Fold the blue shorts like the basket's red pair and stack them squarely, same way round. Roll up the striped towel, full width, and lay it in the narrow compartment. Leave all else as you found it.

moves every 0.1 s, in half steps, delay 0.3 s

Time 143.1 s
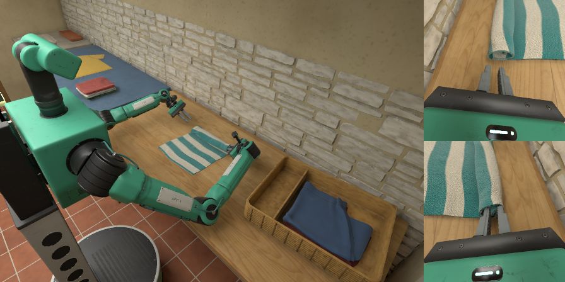C538 R535715510465557574565458563014e501695393 L475715572573557462434542437015e359695541

hold
hold
R499504498
R500508496
R502512495
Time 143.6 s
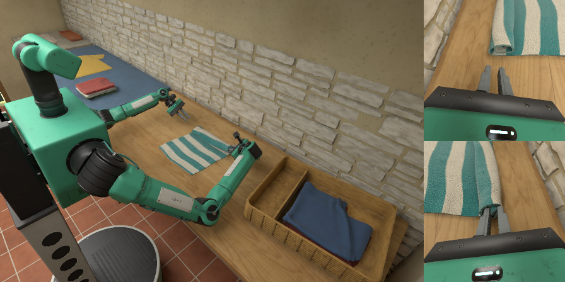C538 R536714509465557574565458563014e502695393 L474714573573557462434542437015e358695542

R504512494
R507510490
R507504488
R510500484
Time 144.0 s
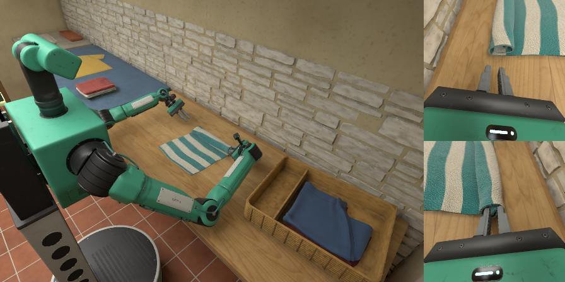C538 R537716508465557574565458563014e501695392 L474714573573557462434542437015e358695542

R512498483
R514498482e499500503
R513496485
hold
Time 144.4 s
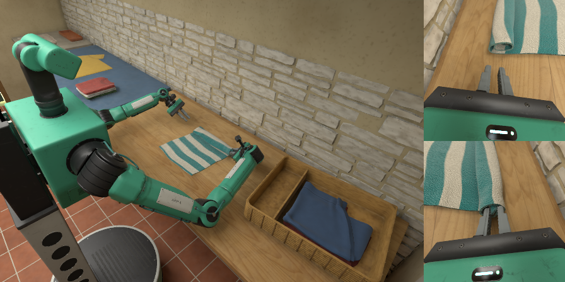C538 R539717506465557574565458563014e501695391 L474714573573557462434542437015e358695542

hold
R499498498
hold
hold
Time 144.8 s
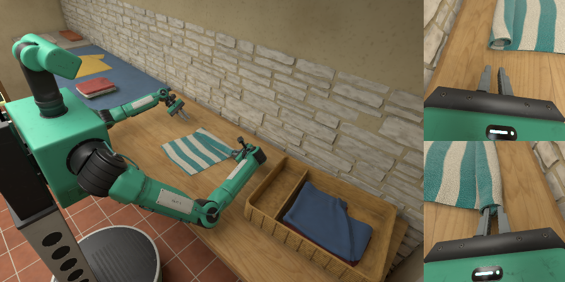C538 R541717504465557574565458563014e502695391 L474714573573557462434542437015e358695542

hold
R494498501
R492498506
R485498511
R483496515
R479498516
R480498518
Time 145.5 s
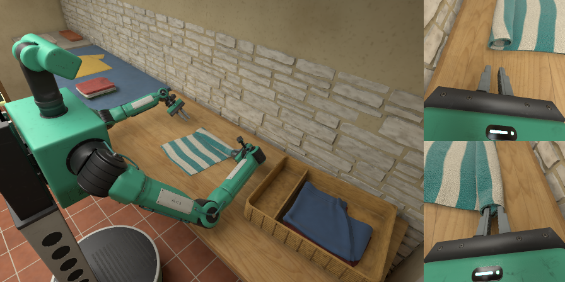C538 R540717504465557574565458563014e501695391 L474714573573557462434542437015e358695542

R483498517
R486496513500500500506
R493496508
R500496504500500500509
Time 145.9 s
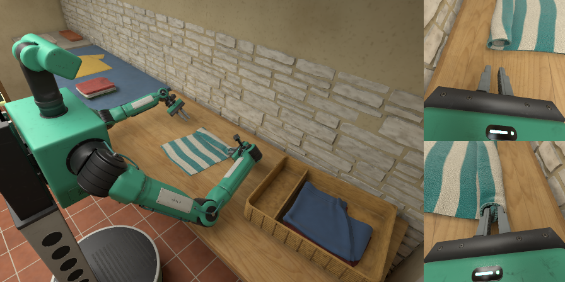C538 R537717508465557574565458563014e501696393 L474714573573557462434542437015e358695542

R504494503
R504494503502500499506
R504494503
R504494503500500500500
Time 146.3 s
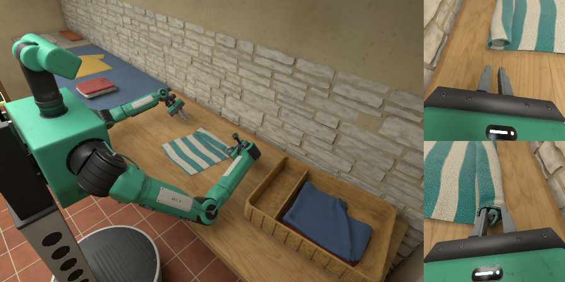C538 R536717510465557574565458563026e500696394 L474714573573557462434542437015e358695542

R504494498
R506496493
R507496488
R509494487
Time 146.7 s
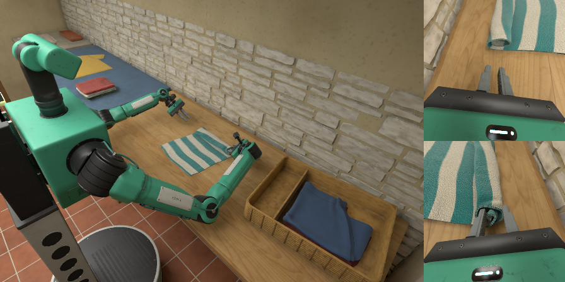C538 R537716511465557574565458563032e501695395 L474714573573557462434542437015e358695542

R509492487
R509492487
hold
hold
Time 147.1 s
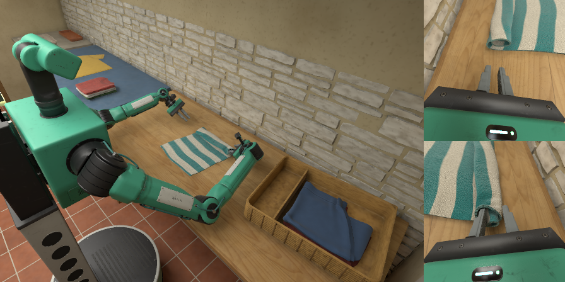C538 R539715509465557574565458563032e501694394 L474714573573557462434542437015e358695542

R499498498
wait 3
R501496497
R504496494
R508494489
R511494486
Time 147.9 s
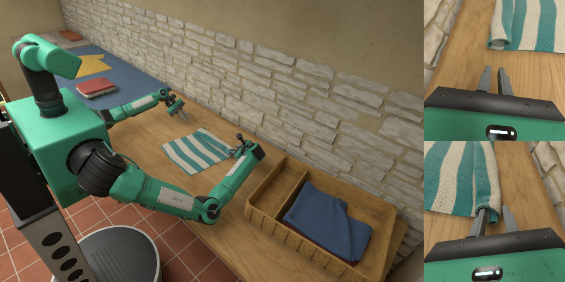C538 R540715508465557574565458563032e502694394 L474714573573557462434542437015e358695542

R514492487
R514492487
R510492489
R507492490
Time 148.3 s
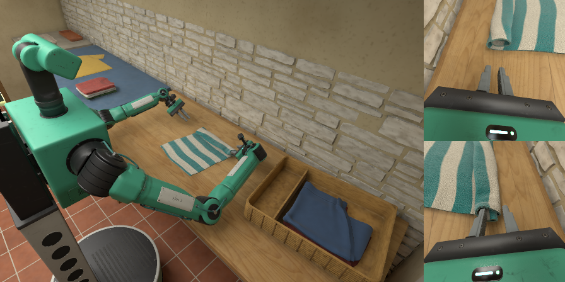C538 R542714506465557574565458563032e503693393 L474714573573557462434542437015e358695542

hold
hold
hold
R497482499 L497480499
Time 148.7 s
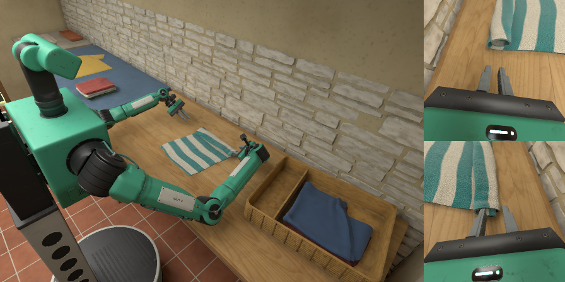C538 R544713504465557574565458563032e504692392 L474714573573557462434542437015e358695542

R497464499501500502503 L499464498500498500504
R497454499503504507500 L499454498495496498500
R497454504506508513500 L503456496485494496507
R498458510508512518503e493504514 L508456494479492492500
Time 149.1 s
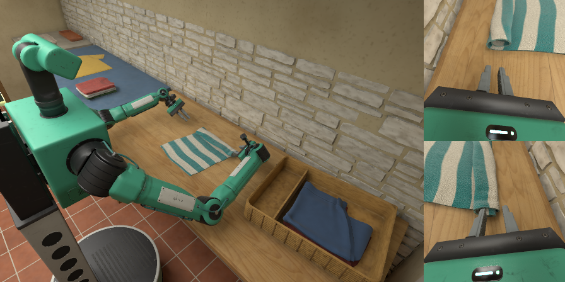C538 R544712504465557574565458563032e504692392 L474713573573557462434542437015e358694542

R499458516509514524506e491506519 L515458491474490492507
R497462521510514526500 L520462491472488491500
R499464522512514525504 L526464490472488491507
R500468524512514525500 L529468491472488491500
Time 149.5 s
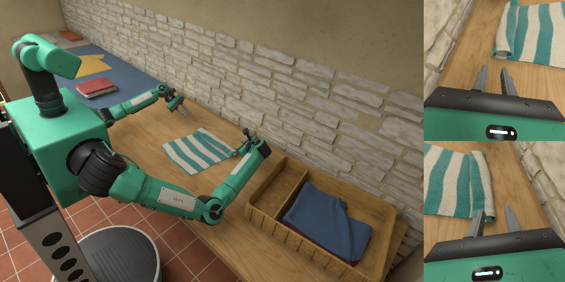C538 R545703505465551578572461558038e505691392 L475704573576552461438538431026e358693543

R501470526512514525503 L529470491473488490506
R502472528510514526500 L528472494474488492500
R505470524510514526505 L524470495472488493507e528510480
R507468519510514526500 L522468499472488491500
